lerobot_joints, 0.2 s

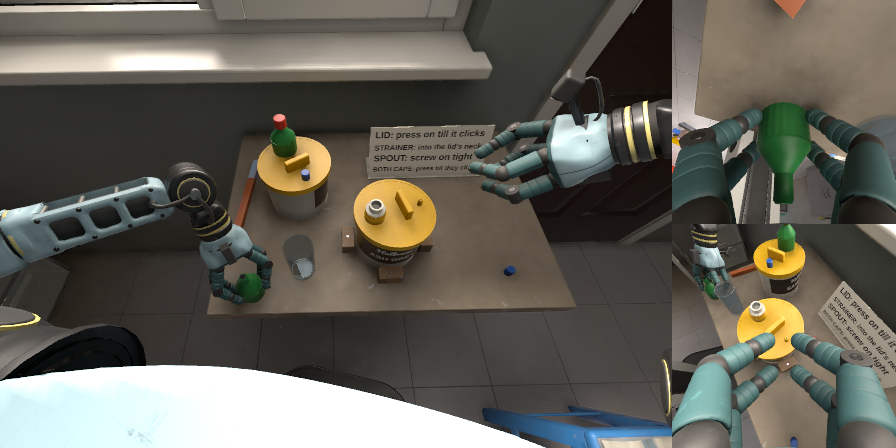R joints 32 36 -9 120 83 -98 64, 448 -133 260, 18 68 -71, 97 -26 0, 14, tips 19 -16 130, 19 14 129, -19 14 129, -19 -14 130. L joints 20 71 -46 122 -91 81 -5, 281 223 24, -33 -33 -88, 71 -70 0, 39, tips 19 28 131, 19 -28 131, -19 -28 131, -19 28 131. Torso joints 605. Base. Camera 120 15 580, 51 11 -85, 21 -98 0
{"right_j1.pos": 31.9, "right_j2.pos": 35.6, "right_j3.pos": -9.1, "right_j4.pos": 119.6, "right_j5.pos": 83.4, "right_j6.pos": -98.1, "right_j7.pos": 63.9, "right_grip.pos": 12, "right_thumb_x.pos": 18.5, "right_thumb_y.pos": -15.6, "right_thumb_z.pos": 130.3, "right_index_x.pos": 18.6, "right_index_y.pos": 14.3, "right_index_z.pos": 129.4, "right_middle_x.pos": -18.6, "right_middle_y.pos": 14.1, "right_middle_z.pos": 129.4, "right_ring_x.pos": -18.6, "right_ring_y.pos": -14.1, "right_ring_z.pos": 129.6, "left_j1.pos": 19.6, "left_j2.pos": 70.9, "left_j3.pos": -45.7, "left_j4.pos": 121.8, "left_j5.pos": -90.6, "left_j6.pos": 80.8, "left_j7.pos": -4.6, "left_grip.pos": 35, "left_thumb_x.pos": 18.7, "left_thumb_y.pos": 27.6, "left_thumb_z.pos": 131.0, "left_index_x.pos": 18.6, "left_index_y.pos": -27.9, "left_index_z.pos": 130.8, "left_middle_x.pos": -18.6, "left_middle_y.pos": -28.3, "left_middle_z.pos": 130.8, "left_ring_x.pos": -18.6, "left_ring_y.pos": 27.7, "left_ring_z.pos": 130.9, "t1.pos": 605.1, "forward.pos": 0.0, "left.pos": 0.0, "turn_left.pos": 0.0}

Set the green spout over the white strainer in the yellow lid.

{"right_j1.pos": 31.9, "right_j2.pos": 35.6, "right_j3.pos": -9.1, "right_j4.pos": 119.6, "right_j5.pos": 83.4, "right_j6.pos": -98.1, "right_j7.pos": 63.9, "right_grip.pos": 0, "right_thumb_x.pos": 18.5, "right_thumb_y.pos": -3.6, "right_thumb_z.pos": 125.3, "right_index_x.pos": 18.6, "right_index_y.pos": -3.7, "right_index_z.pos": 122.4, "right_middle_x.pos": -18.6, "right_middle_y.pos": -3.9, "right_middle_z.pos": 122.4, "right_ring_x.pos": -18.6, "right_ring_y.pos": 3.9, "right_ring_z.pos": 121.6, "left_j1.pos": 19.6, "left_j2.pos": 70.8, "left_j3.pos": -45.7, "left_j4.pos": 121.7, "left_j5.pos": -90.6, "left_j6.pos": 80.8, "left_j7.pos": -4.6, "left_grip.pos": 28, "left_thumb_x.pos": 18.7, "left_thumb_y.pos": 22.6, "left_thumb_z.pos": 131.0, "left_index_x.pos": 18.6, "left_index_y.pos": -22.9, "left_index_z.pos": 130.8, "left_middle_x.pos": -18.6, "left_middle_y.pos": -29.3, "left_middle_z.pos": 130.8, "left_ring_x.pos": -18.6, "left_ring_y.pos": 22.7, "left_ring_z.pos": 130.9, "t1.pos": 605.2, "forward.pos": 0.1, "left.pos": -0.2, "turn_left.pos": 0.0}
